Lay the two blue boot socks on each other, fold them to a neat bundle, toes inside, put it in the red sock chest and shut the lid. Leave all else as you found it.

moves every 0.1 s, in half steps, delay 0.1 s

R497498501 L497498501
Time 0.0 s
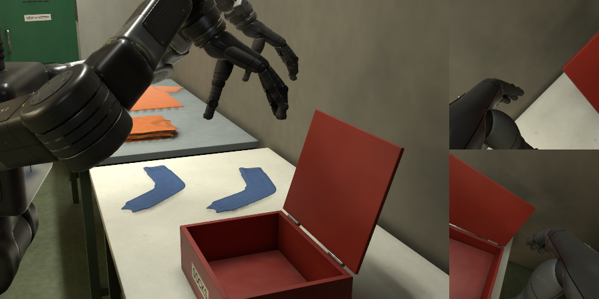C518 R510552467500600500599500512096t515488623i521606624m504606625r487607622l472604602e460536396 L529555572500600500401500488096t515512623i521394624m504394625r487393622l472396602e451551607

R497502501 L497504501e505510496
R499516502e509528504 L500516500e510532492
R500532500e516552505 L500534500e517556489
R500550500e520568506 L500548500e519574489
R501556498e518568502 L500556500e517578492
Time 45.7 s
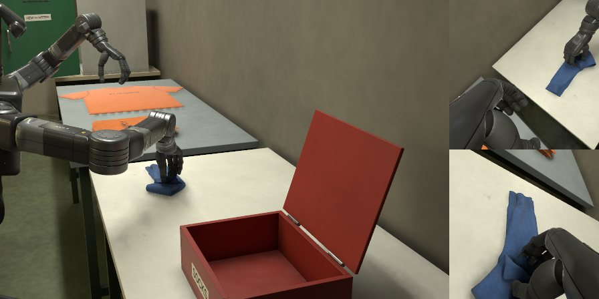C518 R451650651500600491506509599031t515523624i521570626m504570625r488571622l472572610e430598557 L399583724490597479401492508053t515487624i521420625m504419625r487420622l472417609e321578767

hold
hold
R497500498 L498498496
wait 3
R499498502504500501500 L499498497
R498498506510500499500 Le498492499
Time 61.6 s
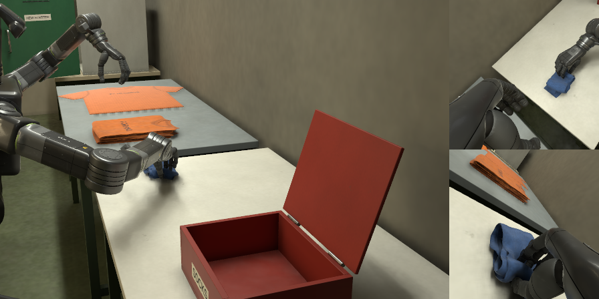C518 R446653673501592538501462592016t515529624i521560626m504558625r487556622l472558609e427611558 L399583724490597479401492508053t515487624i521420625m504419625r487420622l472417609e321577767

Rt500506500i500493500m500495500r500494499l500495500
Rt500506500i500492499m500494500r500494499l501495500
Rt500502500i500491498m500493499l501495500
Rt500501499i500495498m500493499
R498506499t500506499i499495499m500497499
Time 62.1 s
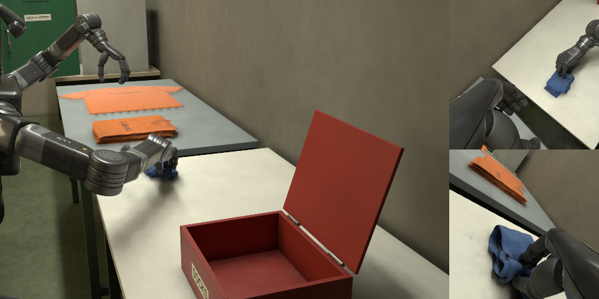C518 R446653674501592540501460592009t515530625i522554627m504553627r487547621l473550609e427612558 L399583724490597479401492508053t515487624i521420625m504419625r487420622l472417609e321577767

Rt501513497i499492498m501497498l500499500
Rt501520495i499489496m501495497
Rt502523493i499486495m501493496
hold
hold
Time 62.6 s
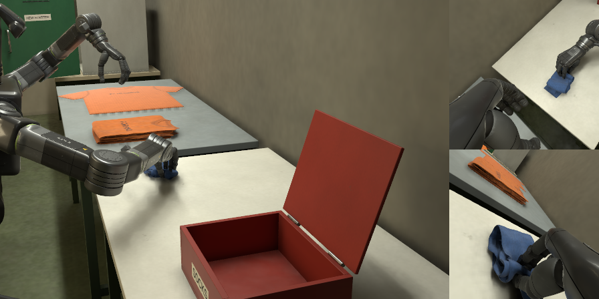C518 R446653674501592540501460592005t515533625i522553627m504553626r487547621l473549609e427612558 L399583724490597479401492508053t515487624i521420625m504419625r487420622l472417609e321577767

R497496501t502522493m500492497 L499492497501500498500
R497486505 L503484495504500498500
R498472511i497487495 L508470491506500494500
R498460518498500499500t502523492i497487495m500492496 L512458489508500491500
R498446525496500499500 L514450485509500489500
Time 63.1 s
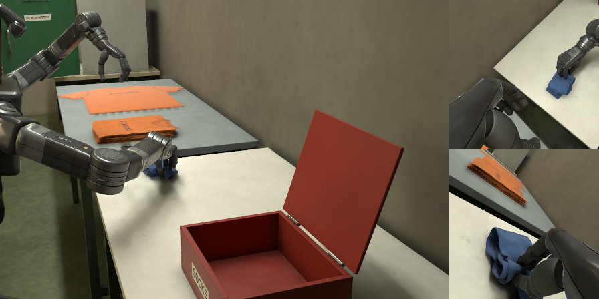C518 R446650676500592539501461592004t515533625i521552626m504552627r487548622l473549609e428610560 L400580723492598481401494508053t515487624i521420625m504419625r487420622l472417609e323574766

R498434532490500501500m501492496 L517446485512500489500
R498420539486500500500e524442551 L518444483512500489500
R500412540482500498500e524432559 L517444485512500489500
R498402537482500498500e520428561 L517444485512500489500
R499400528483498501500e515432555 L517446485512498489500
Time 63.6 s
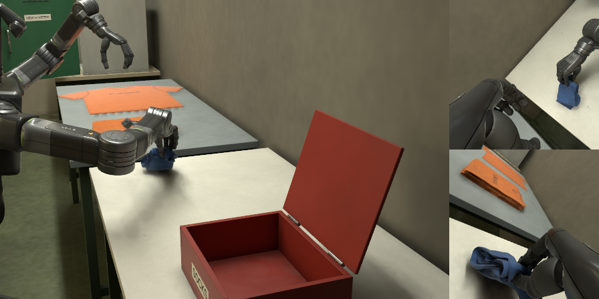C518 R446632684501596529501471596004t514533625i521552626m504552626r487548622l473549609e434597572 L405567720502600490400502508053t515487624i521420625m504419625r487420622l472417609e330567763

R498394518486490500500 L515448484512498489500
R498394506488480500500 L514452485511498490500
R496396495494470498500 L510462488507500493500
R494400487498464499500 L507474490505500496500
R495402482500460500500 L503488495502500497500
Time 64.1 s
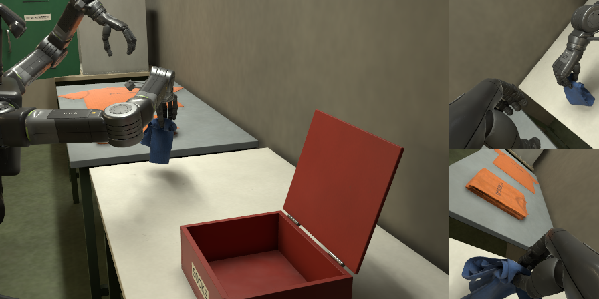C518 R446608686498598520487480597004t514533625i521552626m504551626r487548622l473549609e435585582 L409556718509600498401509508053t515487624i521420625m504419625r487420622l472417609e335560759

R495404482500458500500i499487495e497462541
R496408483500460500500e496458547 L498498499
R495418485500464500500e492458542
R496438488500472500500
R497458491500482500500
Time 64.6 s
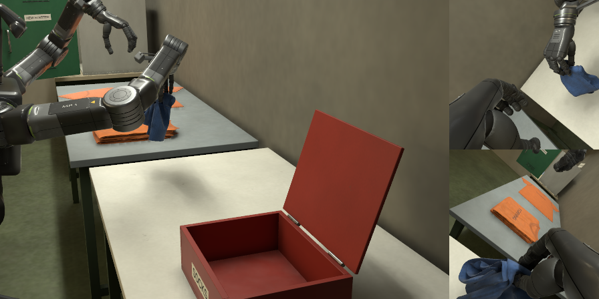C518 R445587683491598518456480588003t515533625i520552626m504551626r487548622l473549609e434576591 L409555717510599499401510508053t515487624i521420625m504419625r487420622l472417609e335560759

hold
R499492497
hold
hold
hold
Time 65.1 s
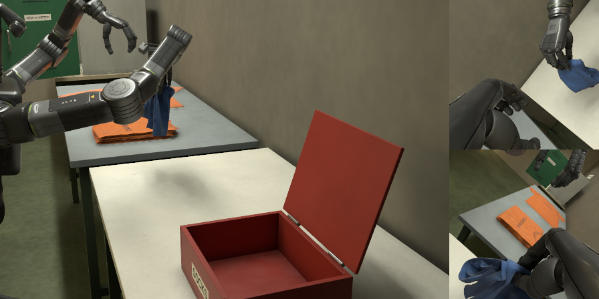C518 R445583682490598518452480585003t515533625i520552626m504551626r487548622l473549609e433574593 L409555717510599499401510508053t515487624i521420625m504419625r487420622l472417609e335560759

R497498498500498500500
hold
hold
R499498497
hold
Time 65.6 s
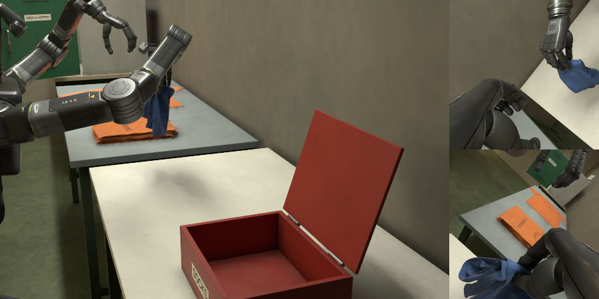C518 R445583682490598518451480585003t515533625i520552626m504551626r487548622l473549609e433574593 L409555717510599499401510508053t515487624i521420625m504419625r487420622l472417609e335560759

hold
hold
hold
hold
hold
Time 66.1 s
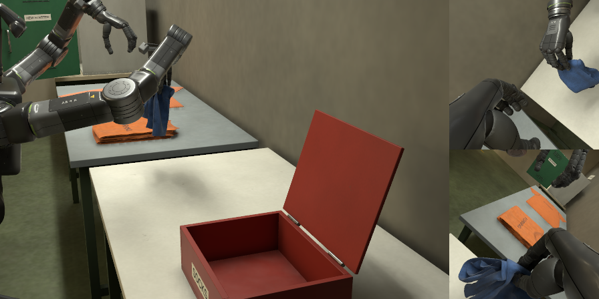C518 R445583682490598518451480585003t515533625i520552626m504551626r487548622l473549609e433574593 L409555717510599499401510508053t515487624i521420625m504419625r487420622l472417609e335560759

hold
B500496499
B501490498
B501482498
B501476497
B502469495
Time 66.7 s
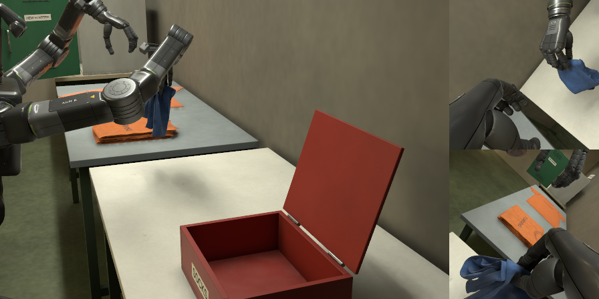C518 R447583677490598517451480585003t515533625i520552626m504551626r487548622l473549609e436574586 L412556713510599499401510508053t515487624i521420625m504419625r487420622l472417609e339560752

B502463494
B502457493
B502451492
B503446492
B503442491
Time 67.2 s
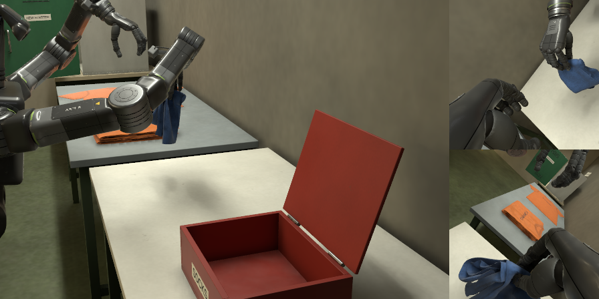C518 R458583654491598518454480586003t515533625i520552626m504551626r487548622l473549609e446574562 L424555690510599498401510511053t515487624i521420625m504419625r487420622l472417609e353560731

B503438490
B503434489
B504432490
B504430489
B504427489
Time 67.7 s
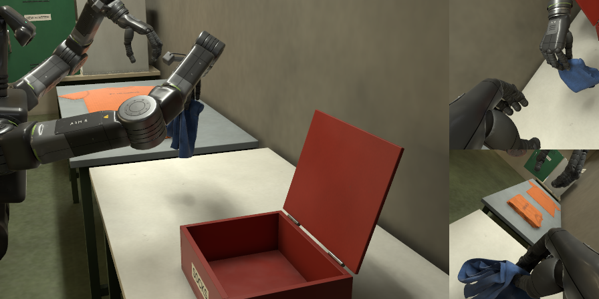C518 R474583618491598518457480588003t515533625i520552626m504551626r487548622l473549609e459574525 L441555655510599498402510514053t515487624i521420625m504419625r487420622l472417609e372560698

B503426489
B503426489
B504427488
B504428488
B503429489
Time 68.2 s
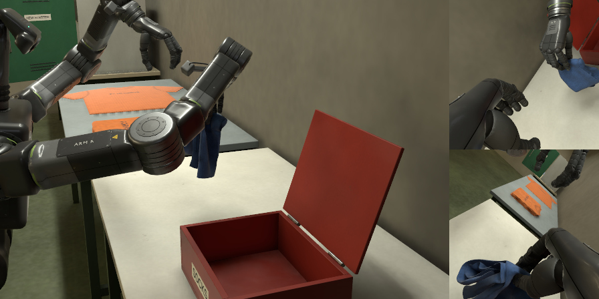C518 R491583575492598519461480590003t515533625i520552626m504551626r487548622l473549609e471574484 L460555614510599498402510518053t515487624i521420625m504419625r487420622l472417609e392560660

B503432490
B503434490
B503439490
B503444491
B503448492
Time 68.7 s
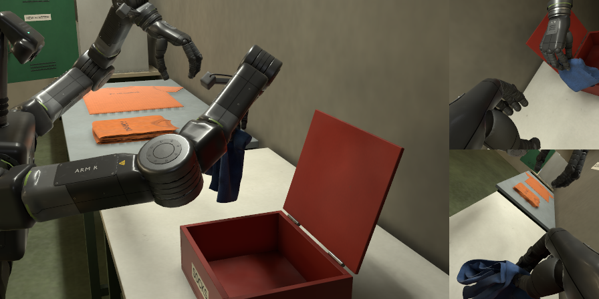C518 R504583537493598519464480591003t515533625i520552626m504551626r487548622l473549609e481574448 L474555577510599498403510522053t515487624i521420625m504419625r487420622l472417609e408560627

B503453493
B502458493
B502465494
B502471495
B501478497
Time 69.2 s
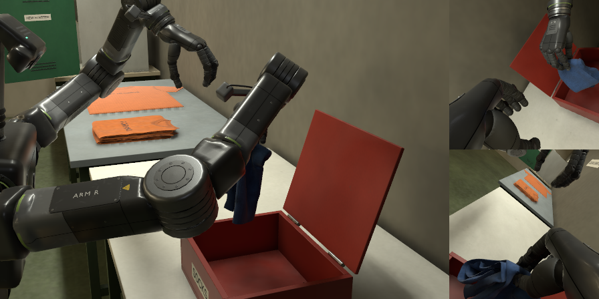C518 R512583512493598519466480592003t515533625i520552626m504551626r487548622l473549609e486574425 L483555553510599498404510525053t515487624i521420625m504419625r487420622l472417609e418560606

B500485498
B500492499
hold
hold
hold
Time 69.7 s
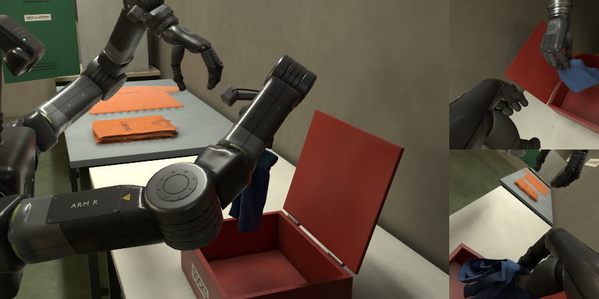C518 R514583506493598519467480592003t515533625i520552626m504551626r487548622l473549609e487574421 L485555547510599497404510525053t515487624i521420625m504419625r487420622l472417609e419560602

hold
hold
hold
hold
hold
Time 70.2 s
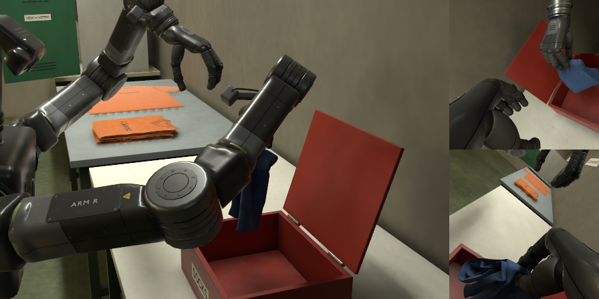C518 R514583507493598519467480592003t515533625i520552626m504551626r487548622l473549609e487574421 L485555548510599497404510525053t515487624i521420625m504419625r487420622l472417609e419560602

hold
hold
hold
hold
hold
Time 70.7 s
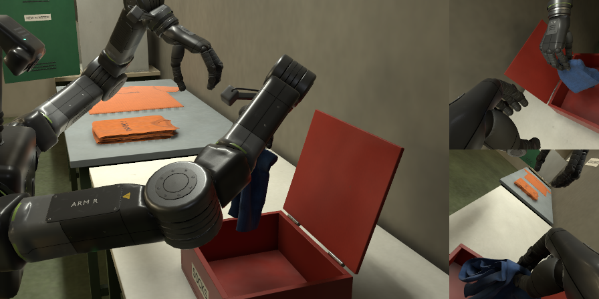C518 R514583507493598519467480592003t515533625i520552626m504551626r487548622l473549609e487574421 L485555548510599497404510525053t515487624i521420625m504419625r487420622l472417609e419560602

R497508501
R497524501502500501500
R498548503
R498568506504500501500
R498586511506502502500
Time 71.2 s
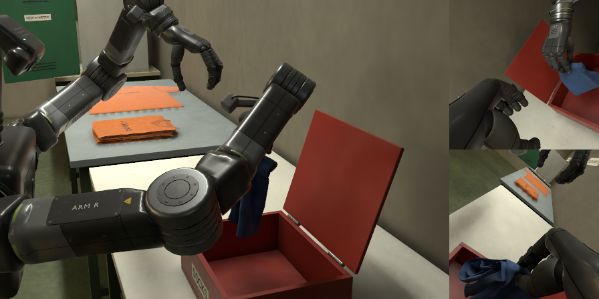C518 R514589508493598520467479592003t515533625i520552626m504551626r487548622l473549609e488580419 L485555548510599497404510525053t515487624i521420625m504419625r487420622l472417609e419560602

R498594511506502502500e502558482
R498592506505502503500e499554483
R497586501506500502500e498550482
R500582493506500502500
R502576489506500502500
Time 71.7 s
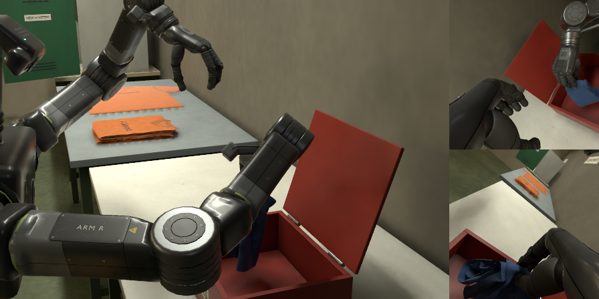C518 R514612510492597524468474591003t515533625i520552626m504551626r487548622l473549609e487593415 L485555548510599497404510525053t515487624i521420625m504419625r487420622l472417609e419560602

R505570484506500502500
R506566480
R506560476
R507556471502500501500
R509554468
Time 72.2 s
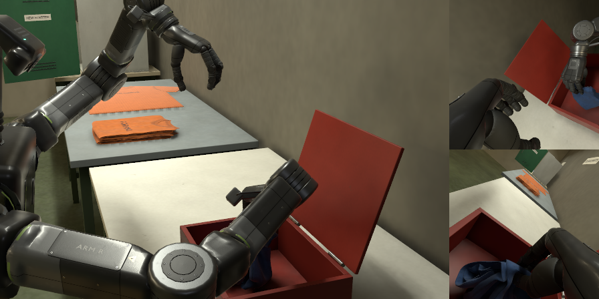C518 R515628506491596527468471590003t515533625i520552626m504551626r487548622l473549609e485604410 L485555548510599497404510525053t515487624i521420625m504419625r487420622l472417609e419560602

R509554468e490524479
R509548468
R510544466
R510540466503500499500
R510538466504500501500
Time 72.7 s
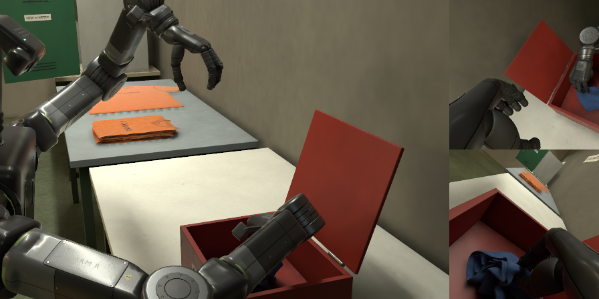C518 R518641498490595528468470590003t515533625i520552626m504551626r487548622l473549609e483610405 L485555548510599497404510525053t515487624i521420625m504419625r487420622l472417609e419560602

R509534468
R509528472502500501500
R505522477
R504514483t502522493m500493497
R502506487498500499500t501513495i500496498m500501498r500507501l498507501
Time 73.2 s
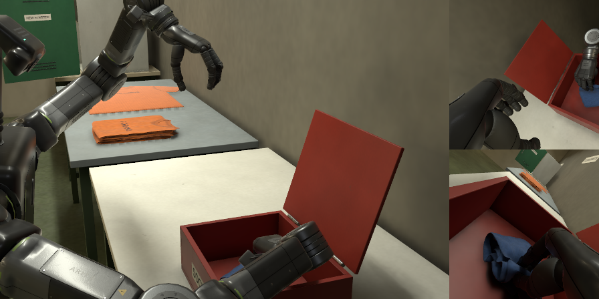C518 R520648491490595531469468589004t515533625i520552626m504551626r487548622l473549609e481613403 L485555548510599497404510525053t515487624i521420625m504419625r487420622l472417609e419560602

R504502486494500498500t501496499i501513501m500516500r499518502l497520502
R505498484491500496500t500484499i501523499m501522500r500527501l500527500
R504496486488500497500t500480500i500522499m501517499r500519499l502522499
R499494490t500485500i500519497m500516499r501509498
R498496496t500495500i500512498m500509499r501506499l501505499
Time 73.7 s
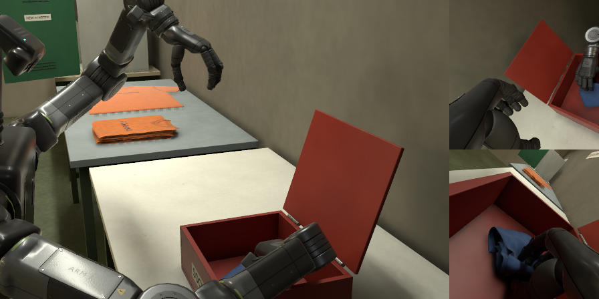C518 R521648488491596525468474591040t515518624i521575626m504572625r487573622l472577610e481611402 L485555548510599497404510525053t515487624i521420625m504419625r487420622l472417609e419560602

Ri500508498m500504500
Ri500499501
Ri500495501m500499500
Rm500499500
Ri500497501
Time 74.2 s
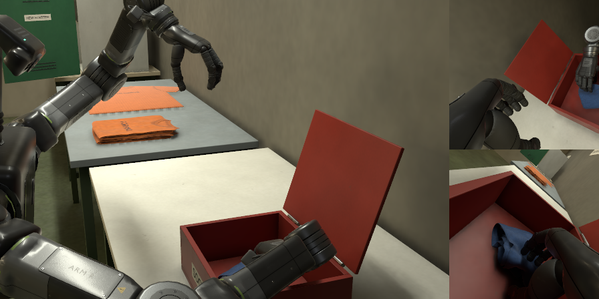C518 R521648488491597524468474591048t515516624i521580625m504578625r488578622l472580609e481611402 L485555548510599497404510525053t515487624i521420625m504419625r487420622l472417609e419560602

hold
R498494499
R498488499498500499500i500499500
R499476497497500498500
R499462497495500497500e507472497
R499448497493504496500
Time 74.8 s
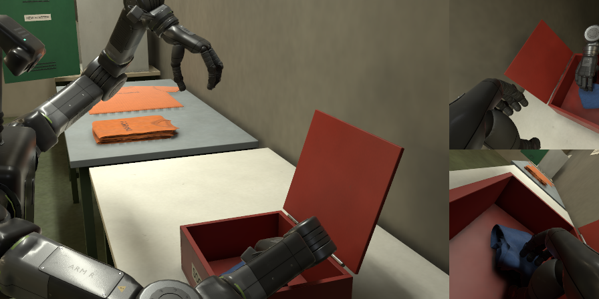C518 R521646488492597523468476592047t515516624i521578626m504578625r488578622l472580609e482609402 L485555548510599497404510525053t515487624i521420625m504419625r487420622l472417609e419560602

R498434499491510496500
R498422499489518498500t500505500i500495500m500496500r500495500l500495500 L498498499
R497412501489526498500 L504498498
R494410501489534498500t500505500i500494500m500496500r500495500l500495500e500442481 L517500496499498497500
R491410499489538498500t500504500i500496500m500496500r500496500l500496500e499438480 L532502495499496497500
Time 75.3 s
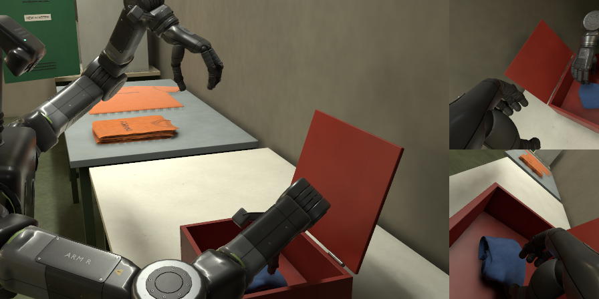C518 R522628487497599516480484597039t515520624i521573626m504574625r488574622l472575609e483597398 L486555547510599497404510525053t515487624i521420625m504419625r487420622l472417609e420560601

R486418496489540498500t500501500i500499500m499500500e495440478 L545504493499496494500
R478428493491540499500t500506499i500496499m500499500l500499500 L556506491499494494500
R469442489493540500500t500500499i500499500m500501500 L561506490500494493500
R464450486494540501500t500506499i500496499m500498500 L564504489500494493500
R460456484494540501500t500499500i500501500m500499500 L564504489498494492500
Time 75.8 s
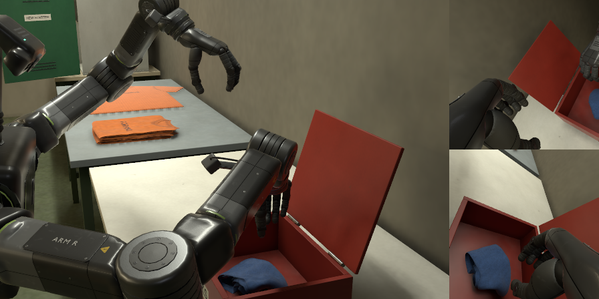C518 R517611486502600508513492599032t515524624i521569625m504573625r488570622l472572609e480585391 L499557546514599497403514521053t515487624i521420625m504419625r487420622l472417609e427560597

R459458483493542503500t500501500i500499500 L563506491498492492500
R459458483493542503500t501507499i500497500m500498500 L563506491498492492500
R458458484493540503500t501513497i500493498m500497499 L563506491500494493500
R458458484495540504500t500497501i500502500m500499500e486454489 L564506489500494493500e527496472
R460456484495540504500i500505501 L563506491500494493500
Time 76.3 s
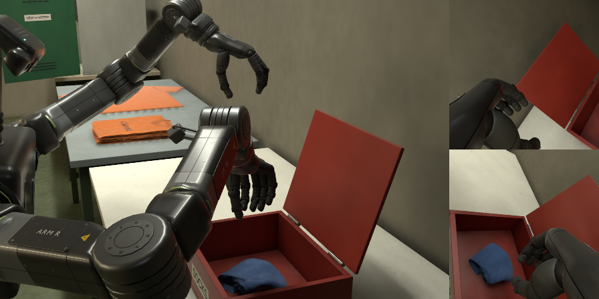C518 R508602482502600502546497589018t516534622i521564624m504569624r488570622l472573609e476576386 L515559543520598497403520515053t515487624i521420625m504419625r487420622l472417609e434561590

R460456484495542504500 L563504491498492492500
R460458484495540504500 L563504491498492492500
R458458484494540506500 L563506491498494492500
R459456486494540506500 L563506491500494493500
R458456484494542506500 L563506491500494493500
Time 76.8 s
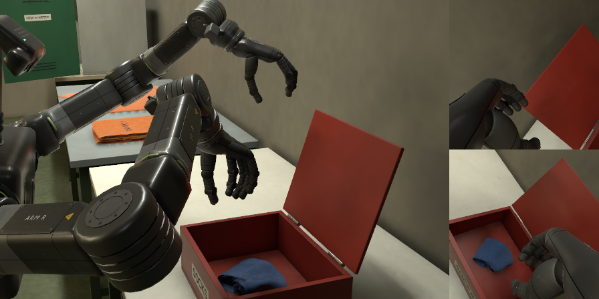C518 R498592477498600498573503568031t515524624i521570625m504570625r488570622l472573609e474565387 L532560541525597497404525510053t515487624i521420625m504419625r487420622l472417609e441561582

R460458484497540505500 L563504491501492491500
R460460484497540505500 L563506491501492491500
R462462485497536505500 L563506491501494491500
R469466489497530505500 L560506492500494493500
R477476492497522505500 L558504492498494492500
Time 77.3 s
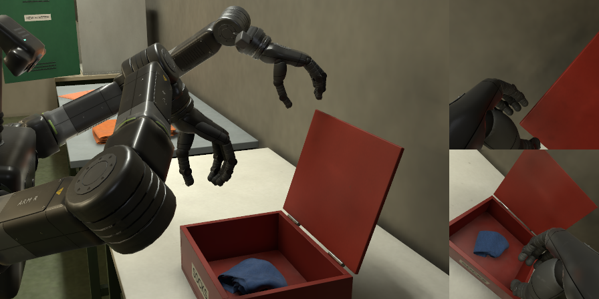C518 R489582473493600497591508541031t515524624i521570625m504570625r488570622l472573609e471556390 L548562539531595499405531505053t515487624i521420625m504419625r487420622l472417609e449561571

R486484496498514503500 L548502493500494493500
R492492497 L534500496
R496496499 L518498498501498496500
L506498499
hold
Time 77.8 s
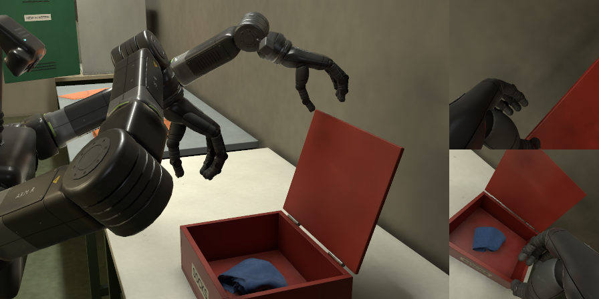C518 R487580472491600497594510533031t515524624i521570625m504570625r488570622l472573609e471554391 L558563537534594500406534502053t515487624i521420625m504419625r487420622l472417609e452561563

hold
hold
hold
L496498502
R498498503
hold
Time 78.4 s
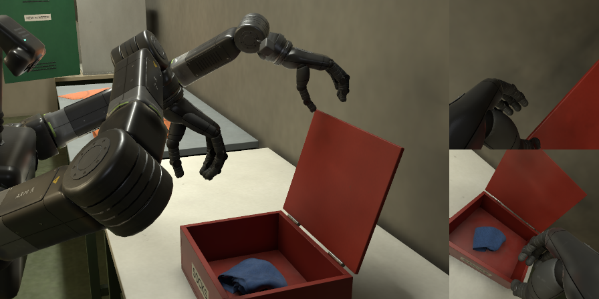C518 R487580473491600497594510533031t515524624i521570625m504570625r488570622l472573609e471554391 L558563537535594500406535501053t515487624i521420625m504419625r487420622l472417609e452562564

hold
hold
L496504499
L493512500e497502512
L491526499
L487536498499500502500
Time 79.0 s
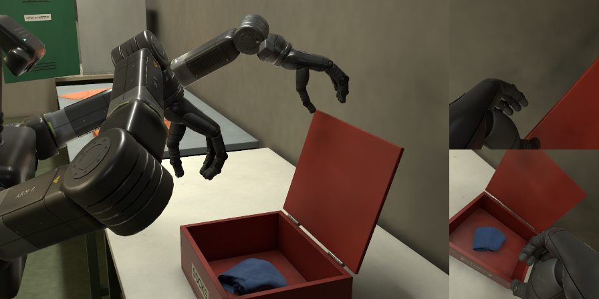C518 R487580473491600497594510533031t515524624i521570625m504570625r488570622l472573609e471553391 L557565537535594500406535501053t515487624i521420625m504419625r487420622l472417609e451562566

L482544495
L478540493500502500500t500497500i500503500m500503500r500503500l500503500
L472528491i500501500m500501500r500504500l500504500
L463512490499502497500t500491500i500504500m500502500
L455498488499502497500t500499500i500501500m500501500l500502500
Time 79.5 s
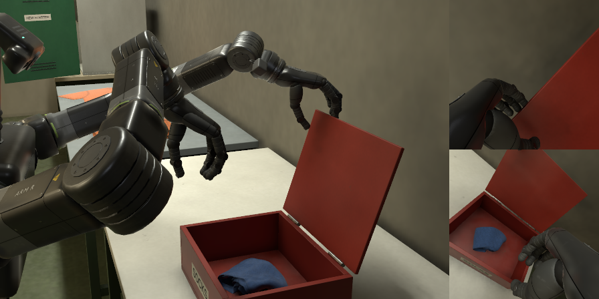C518 R487580473491600497594510533031t515524624i521570625m504570625r488570622l472573609e471553391 L553574536535594499406535502049t515485624i521420625m504421625r487423622l472420609e449568574

L449490483501502496500t500496500i500505500m500502500r500503500l500504500
L443486482501502496500t501493498i500507499m500503499e479496532
L436488477499504494500t501486497i500510499m500504499e474492536
L429494478499504494500t501488498
L424496474499504494500i500507499m500504500r500504500l500504500
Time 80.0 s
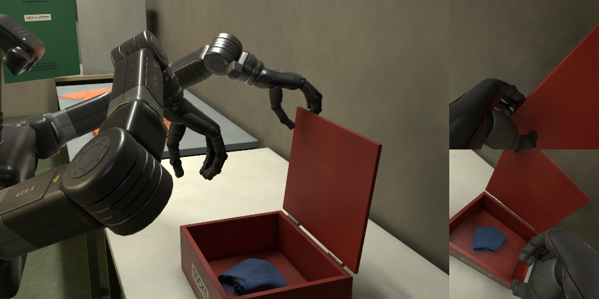C518 R487580473491600497594510533031t515524624i521570625m504570625r488570622l472573609e471554391 L540573531539592498408539504031t516472622i521427625m504425624r487426622l472424609e443567583

L419502474499504494500t500495499i500506499m500504500r500505500
L419508474499504494500t500496499
L421516475500504493500t500494499i500506500m500505500r500501500
L424522474t500495499i500505499m500505499
L425530475501504496500t499512503i500496501m500500501e475508527
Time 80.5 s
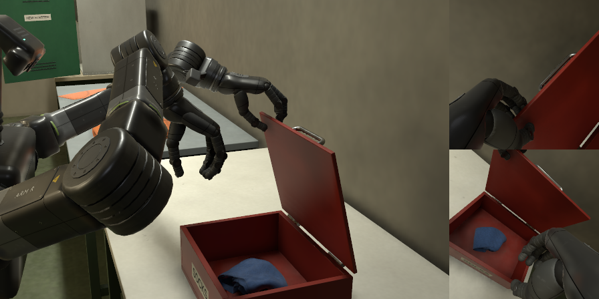C518 R487580473491600497594510533031t515524624i521570625m504570625r488570622l472573609e471554391 L521575525544590497411545506015t516464621i521436624m504431624r487430622l472428609e437570592

L428534475499504494500t499514503l500499500
R502498504 L430540476500504493500t499515503
R509498508 L431544477499504494500t499509502
R522498517 L439544480501504496500t498504501
R531498525501500503500 L446542484499502494500
